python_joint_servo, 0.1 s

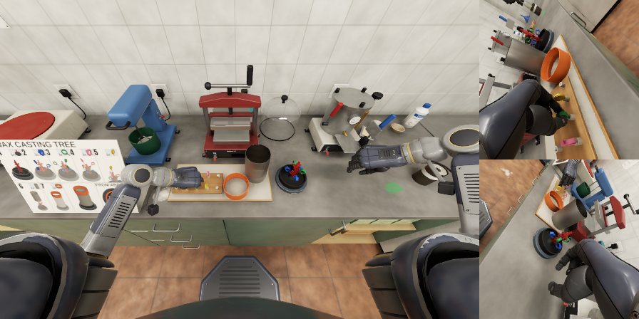R joints 87 63 -65 87 97 -95 -86, 411 -408 172, 23 -4 -97, 20 98 0, 13, tips 15 27 125, 15 67 125, 6 43 74, -10 40 66, -22 39 59. L joints 85 36 -91 107 67 -71 -74, 421 180 52, 34 0 -94, -13 99 -4, 0, tips 15 -40 125, 16 -53 126, 7 -43 74, -10 -40 65, -21 -39 59. Torso joints 667. Base. Head 0 53. Camera 107 -1 640, 61 0 -80, 0 -100 0
right.servo_j([1.514, 1.096, -1.135, 1.517, 1.690, -1.663, -1.498])
right.gripper.move(0.013)
right.move_thumb(0.015, 0.027, 0.125)
right.move_index(0.015, 0.067, 0.125)
right.move_middle(0.006, 0.043, 0.074)
right.move_ring(-0.010, 0.040, 0.066)
right.move_little(-0.022, 0.039, 0.059)
left.servo_j([1.487, 0.620, -1.592, 1.871, 1.165, -1.243, -1.297])
left.gripper.move(0.000)
left.move_thumb(0.015, -0.040, 0.125)
left.move_index(0.016, -0.053, 0.126)
left.move_middle(0.007, -0.043, 0.074)
left.move_ring(-0.010, -0.040, 0.065)
left.move_little(-0.021, -0.039, 0.059)
torso.move(0.667)
base.move(0.000, 0.000, 0.000)
head.move(0.000, 0.918)

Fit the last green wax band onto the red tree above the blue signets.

right.move_thumb(0.015, 0.026, 0.124)
right.move_index(0.015, 0.066, 0.126)
right.move_little(-0.021, 0.039, 0.059)
left.servo_j([1.462, 0.639, -1.559, 1.895, 1.177, -1.264, -1.262])
left.move_thumb(0.016, -0.047, 0.123)
left.move_index(0.017, -0.047, 0.124)
left.move_middle(0.007, -0.043, 0.071)
left.move_ring(-0.010, -0.040, 0.062)
left.move_little(-0.020, -0.039, 0.056)
head.move(-0.001, 0.917)
